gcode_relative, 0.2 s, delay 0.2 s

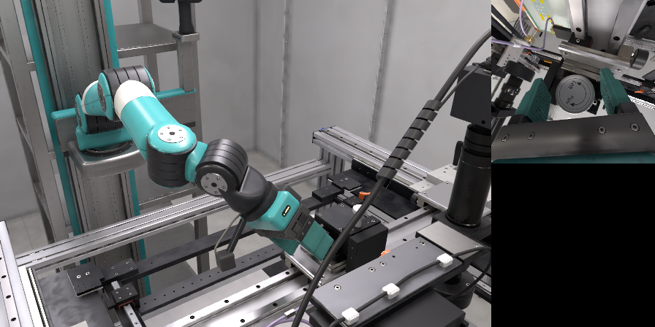R 913 20 1286, 39 57 -72, -88 0 -48, 69. Camera 1342 -365 1726, -75 48 -46, 54 84 -1

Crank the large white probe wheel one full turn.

G91 G1 X1.0 Y-3.0 Z0.1 A1.4 B-18.3 C1.8 S65.9
